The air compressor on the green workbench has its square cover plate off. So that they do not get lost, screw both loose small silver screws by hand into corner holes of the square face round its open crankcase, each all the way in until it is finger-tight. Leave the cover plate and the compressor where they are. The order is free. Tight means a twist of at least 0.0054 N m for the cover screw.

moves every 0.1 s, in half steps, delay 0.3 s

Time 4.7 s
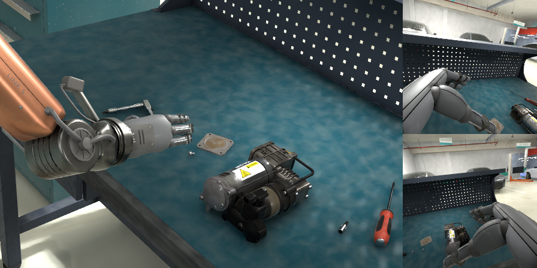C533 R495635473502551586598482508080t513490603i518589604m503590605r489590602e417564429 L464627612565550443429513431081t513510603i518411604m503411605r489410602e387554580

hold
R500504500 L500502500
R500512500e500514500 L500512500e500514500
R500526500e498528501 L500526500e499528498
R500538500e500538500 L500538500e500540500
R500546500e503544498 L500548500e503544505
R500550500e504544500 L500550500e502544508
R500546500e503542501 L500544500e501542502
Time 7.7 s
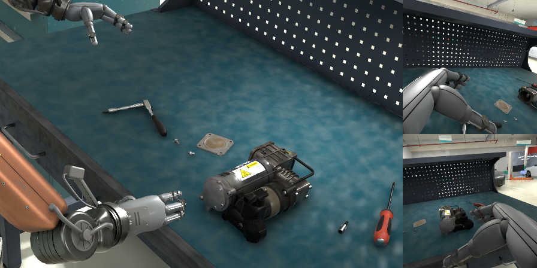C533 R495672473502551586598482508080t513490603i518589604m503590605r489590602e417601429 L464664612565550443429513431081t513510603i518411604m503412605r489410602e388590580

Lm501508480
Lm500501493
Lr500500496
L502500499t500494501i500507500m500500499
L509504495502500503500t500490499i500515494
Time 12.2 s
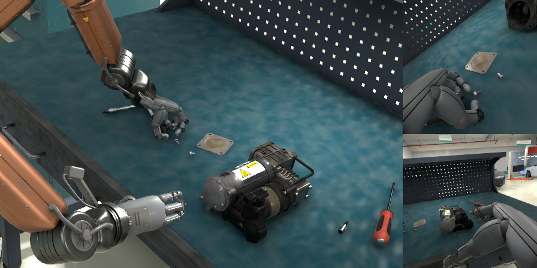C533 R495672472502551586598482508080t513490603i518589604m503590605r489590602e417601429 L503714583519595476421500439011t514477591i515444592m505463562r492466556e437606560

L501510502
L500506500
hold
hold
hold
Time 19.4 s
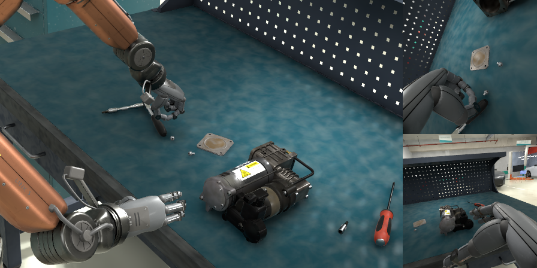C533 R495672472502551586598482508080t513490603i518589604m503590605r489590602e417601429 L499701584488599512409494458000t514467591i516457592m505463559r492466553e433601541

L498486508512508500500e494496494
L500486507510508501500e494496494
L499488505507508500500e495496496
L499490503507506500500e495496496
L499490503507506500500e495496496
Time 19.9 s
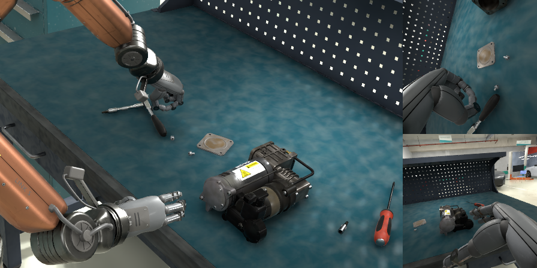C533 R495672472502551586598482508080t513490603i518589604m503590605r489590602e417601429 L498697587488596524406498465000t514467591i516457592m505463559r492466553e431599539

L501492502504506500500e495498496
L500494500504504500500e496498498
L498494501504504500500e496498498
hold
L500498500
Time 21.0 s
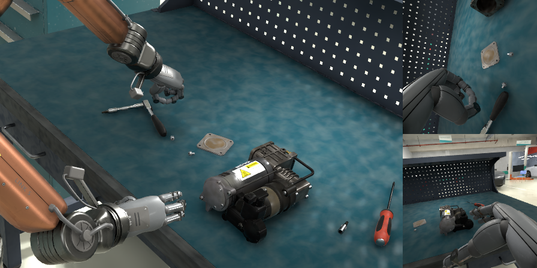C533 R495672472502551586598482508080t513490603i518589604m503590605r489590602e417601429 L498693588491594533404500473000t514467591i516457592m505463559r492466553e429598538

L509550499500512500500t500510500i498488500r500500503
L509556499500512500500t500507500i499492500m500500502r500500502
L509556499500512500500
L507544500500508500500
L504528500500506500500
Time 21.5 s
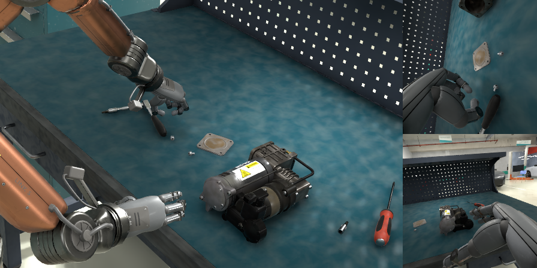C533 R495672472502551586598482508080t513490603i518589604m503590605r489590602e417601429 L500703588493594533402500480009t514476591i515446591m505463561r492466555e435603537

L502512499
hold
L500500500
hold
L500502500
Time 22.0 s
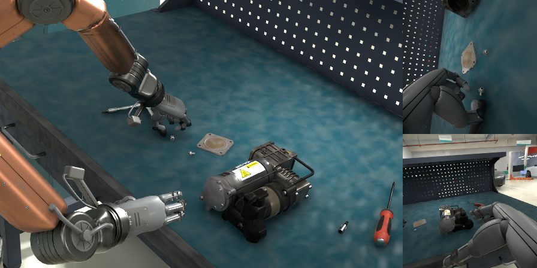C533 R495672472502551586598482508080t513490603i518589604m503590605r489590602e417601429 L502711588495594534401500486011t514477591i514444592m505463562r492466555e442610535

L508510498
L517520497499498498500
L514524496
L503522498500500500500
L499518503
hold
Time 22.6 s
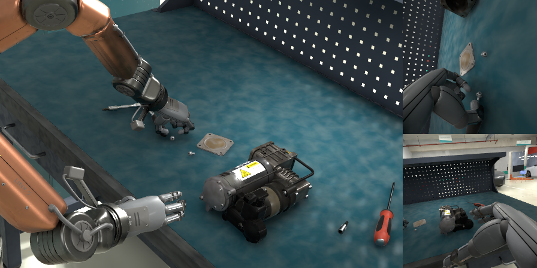C533 R495672472502551586598482508080t513490603i518589604m503590605r489590602e417601429 L504714587495594534401500485011t513477590i514444592m505463562r492466555e444612535

hold
hold
hold
hold
L499502498
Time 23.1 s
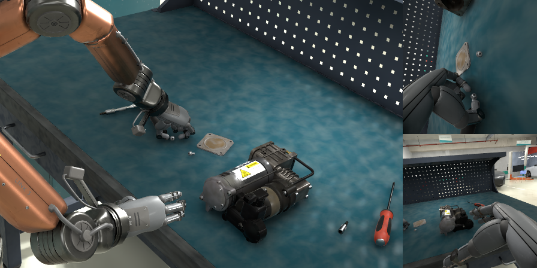C533 R495672472502551586598482508080t513490603i518589604m503590605r489590602e417601429 L504717587495594534401500485011t515477591i514444592m505463562r492466555e446615534

L499504498
L500506500
L498506501
L498506501
hold
L500506500
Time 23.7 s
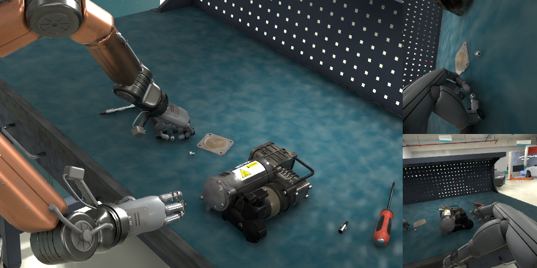C533 R495672472502551586598482508080t513490603i518589604m503590605r489590602e417601429 L504717587495594534401500485011t514477591i514444591m505463562r492466555e446616534

hold
Lt500495500i500504501
hold
Li500505500
Li500505500
hold
Lt500499500
Lt500503500i500505500
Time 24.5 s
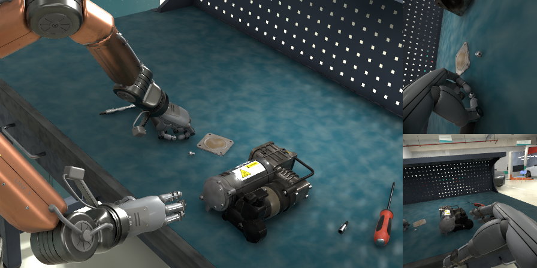C533 R495672472502551586598482508080t513490603i518589604m503590605r489590602e417601429 L505717587496594534401501485006t514473590i515446591m505463562r492466555e446616534

hold
hold
Li500505500
hold
hold
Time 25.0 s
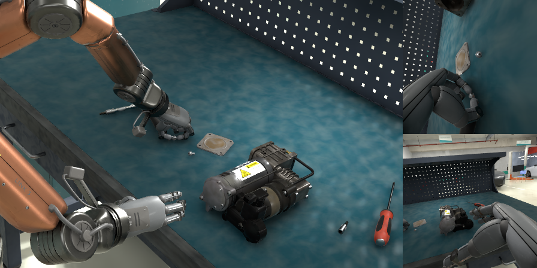C533 R495672472502551586598482508080t513490603i518589604m503590605r489590602e417601429 L505717587496594534401501485006t514474590i515449591m505463562r492466555e446616534

Li500505500
hold
hold
Li500504500
hold
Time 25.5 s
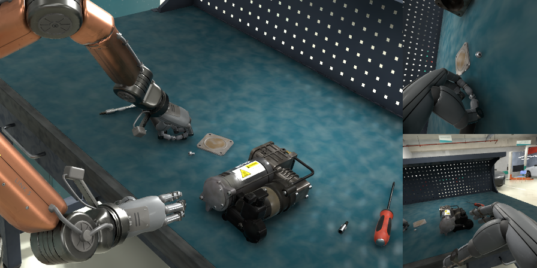C533 R495672472502551586598482508080t513490603i518589604m503590605r489590602e417601429 L505717587496594534401501485005t514475590i515452591m505463562r492466555e446616534

Lt500498500i500501500
Lm500500498r500500498
L496500500
L496492500i500502500m500500498r500500498
L498486501t500498499m500500498
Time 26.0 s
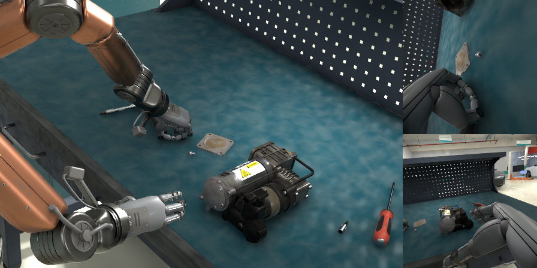C533 R495672472502551586598482508080t513490603i518589604m503590605r489590602e417601429 L505717587496594534401501485004t514475590i516454591m505463562r492466555e446616534

L498480501i500503499
L500478500
L500478500r500499499
L500484500
hold
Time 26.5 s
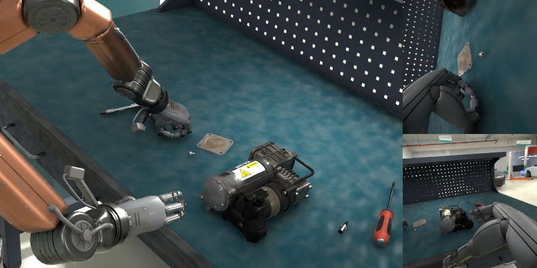C533 R495672472502551586598482508080t513490603i518589604m503590605r489590602e417601429 L504714587495594534401500485003t514474590i516454592m506463559r492466553e445613535

hold
hold
L502494496503504501500
L505490492505510501500
L510484489508518502500
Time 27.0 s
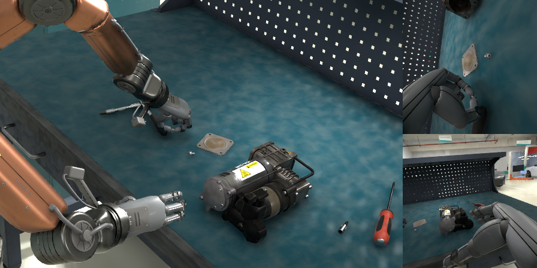C533 R495672472502551586598482508080t513490603i518589604m503590605r489590602e417601429 L504711587495594534401500485002t514474590i516455592m506463559r492465552e443611536

L513478487511524503500
L514472484514528503500
L515470482515530502500
L516472483515532502500
L514476484515532505500
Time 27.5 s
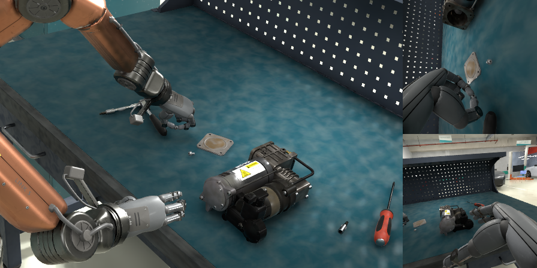C533 R495672473502551586598482508080t513490603i518589604m503590605r489590602e417601429 L507707585499591541400499500002t514474590i516455592m506463559r492465552e441609535

L512484486515530505500
L512488486514530503500e498500489
L512492486514530503500e502504487
L512496488514530503500e503504493
L510498489515532502500e502504496
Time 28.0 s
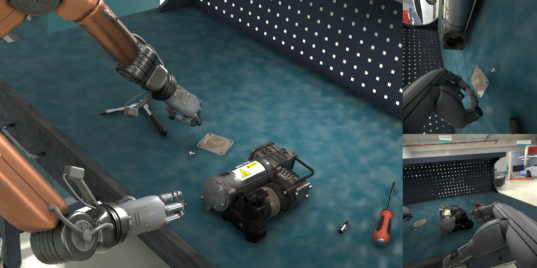C533 R495672473502551586598482508080t513490603i518589604m503590605r489590602e417601429 L511701581510584553405493529002t514474590i516455592m506463559r492465552e438606535

L510498489515530502500e502504496
L509498488515530505500e502502496
L509496488515530505500
L510496489514532503500
L510496489514532503500
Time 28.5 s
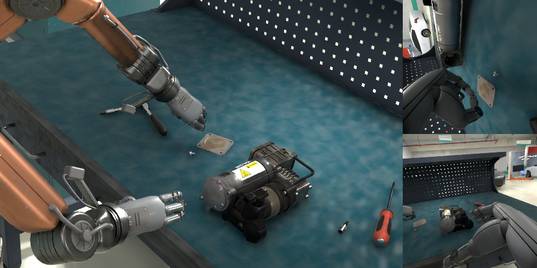C533 R495672472502551586598482508080t513490603i518589604m503590605r489590602e417601429 L515700577524577559417484554002t514474590i516455592m506463559r492465552e438607533

L510496489515530502500
L510496489515530502500
L510498489515530505500
L510498489515530505500
L510496489515532502500e504506495
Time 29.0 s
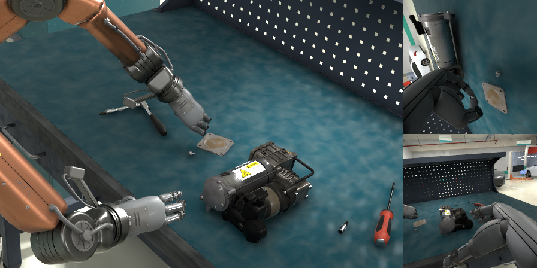C533 R495672472502551586598482508080t513490603i518589604m503590605r489590602e417601429 L518699574540569560437473573002t514474590i516455592m506463559r492465552e439607532

L508496490514532503500e506508494
L510496489515530505500e506506499
L511496491514530503500e505506501
L511498491514530503500
L511498491516530504500
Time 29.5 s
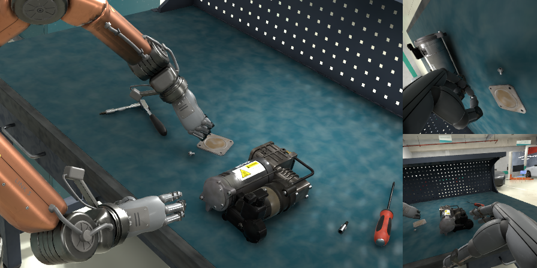C533 R495672472502551586598482508080t513490603i518589604m503590605r489590602e417601429 L521698571554563556462459583002t514474590i516455592m506463559r492465552e440609532

L508496490516530504500
L508496490514532503500
L511496491514532503500
L513496490514530503500
L511496491515530502500
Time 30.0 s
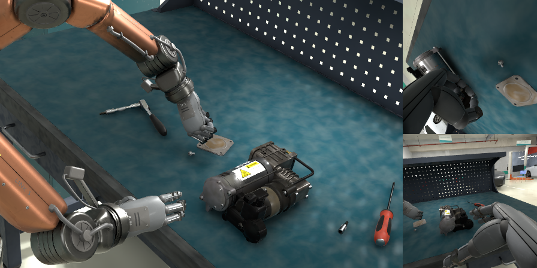C533 R495672472502551586598482508080t513490603i518589604m503590605r489590602e417601429 L524697568567557547488446583002t514474590i516455592m506463559r492465552e442610532

L511496491516530504500
L511496491515530505500
L511496491514532503500
L511496491514532503500
L511496491515530502500
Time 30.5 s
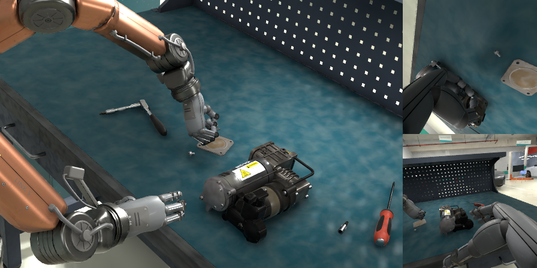C533 R495672472502551586598482508080t513490603i518589604m503590605r489590602e417601429 L528696565577554533514435574002t514474590i516455592m506463559r492465552e444613532

L512494493515530502500
L511494491515530505500
L511496491515530505500
L512496493515530502500
L512496493514528503500
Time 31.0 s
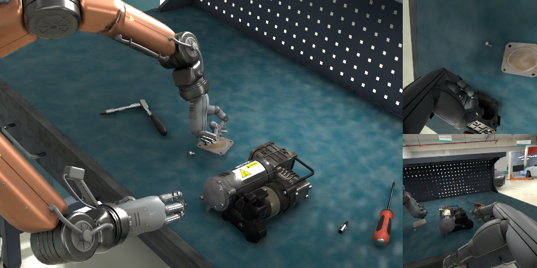C533 R495672472502551586598482508080t513490603i518589604m503590605r489590602e417601429 L531695562583553516536426557002t514474590i516455592m506463559r492465552e446615532

L509496492512526504500
L509496495510520501500
L505496497507512500500
L502498499503506501500
hold
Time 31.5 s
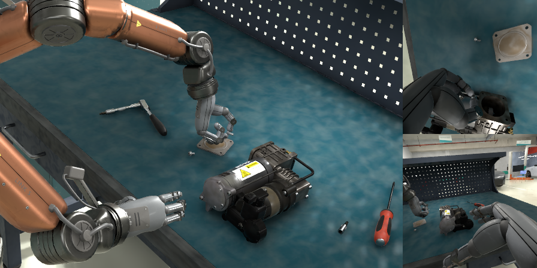C533 R495672472502551586598482508080t513490603i518589604m503590605r489590602e417601429 L534694559583555501551422535002t514474590i516455592m506463559r492465552e448619532

hold
hold
L510504501
L522510505
L537518510
L548524513
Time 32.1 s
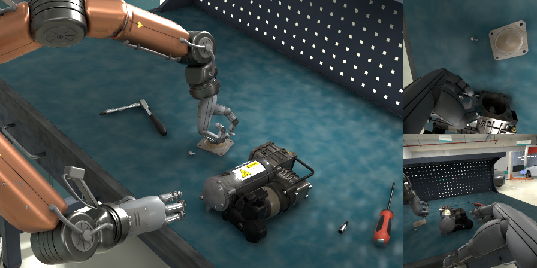C533 R495672472502551586598482508080t513490603i518589604m503590605r489590602e417601429 L535694559583555499553421531002t514474590i516455592m506463559r492465552e448619532

L545522508
L536516501
L523506495
L512502493
hold
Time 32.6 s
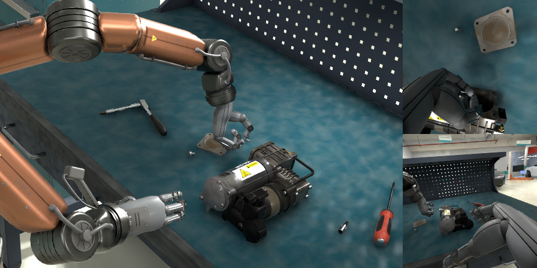C533 R495672472502551586598482508080t513490603i518589604m503590605r489590602e417601429 L545699561583556499553421531002t514474590i516455592m506463559r492465552e455630536

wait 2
L500498500
hold
L500500500502500496500
L500500500507502493500
L501500497515502486500
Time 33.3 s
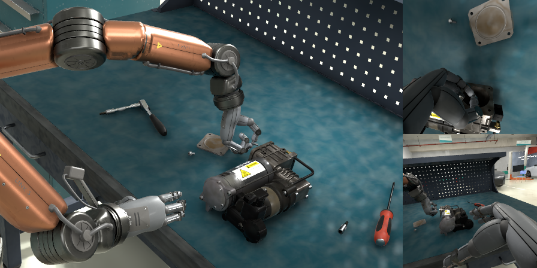C533 R495672472502551586598482508080t513490603i518589604m503590605r489590602e417601429 L548700560583555499553421532002t514474590i516455592m506463559r492465552e457633537

L502500499520502479500
L502500499523504476500
L501502497523504476500e485484464
L502502496522502475500
L502502499524502474500
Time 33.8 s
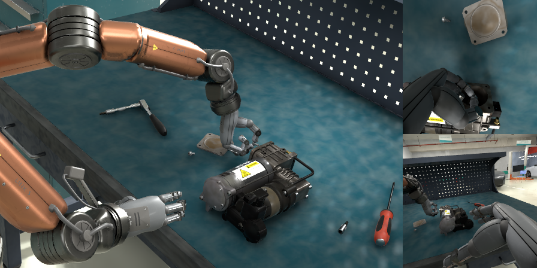C533 R495672472502551586598482508080t513490603i518589604m503590605r489590602e417601429 L549700560589546503544413523002t514474590i516455592m506463559r492465552e455630532

L502502499523502476500
L502502499521502480500
L502502499517502485500
L500500500511502491500
L498500501506502494500
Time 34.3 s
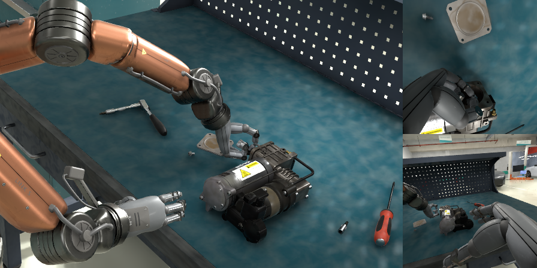C533 R495672472502551586598482508080t513490603i518589604m503590605r489590602e417601429 L550700560597523508523403501002t514474590i516455592m506463559r492465552e451626527

hold
hold
hold
L503498501
L506498506501500502500
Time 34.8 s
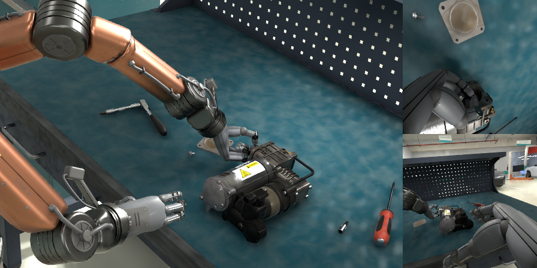C533 R495672472502551586598482508080t513490603i518589604m503590605r489590602e417601429 L550700560599514508514401492002t514474590i516455592m506463559r492465552e451624529

L509500511501498502500
L513500513
L516500511503500501500e509514506
L517498513e508516502
L513500511501498502500e509518495
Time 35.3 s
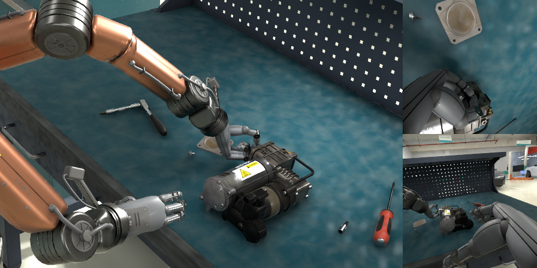C533 R495672472502551586598482508080t513490603i518589604m503590605r489590602e417601429 L551700561599515509515402492002t514474590i516455592m506463559r492465552e451624531

L509500506501498502500e506516491
L505498501
L503498498
L502498499
hold
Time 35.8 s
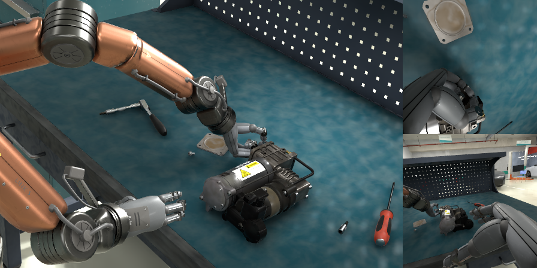C533 R495672472502551586598482508080t513490603i518589604m503590605r489590602e417601429 L555700564598516510517402491002t514474590i516455592m506463559r492465552e454628531

hold
L502500499
L503500498
L505500497
L506500494501502497500
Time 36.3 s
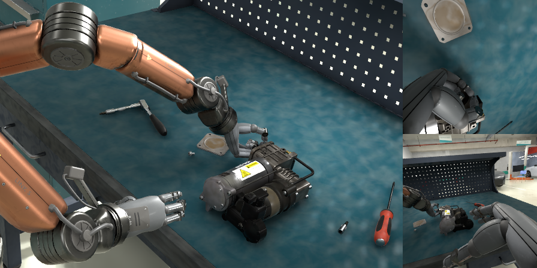C533 R495672472502551586598482508080t513490603i518589604m503590605r489590602e417601429 L555700564598516510517402490002t514474590i516455592m506463559r492465552e454629530

L506500494503502493500
L501504497507502493500e499494514
L499506498510502494500e500514474
L501506497513502490500
L503506498517502482500
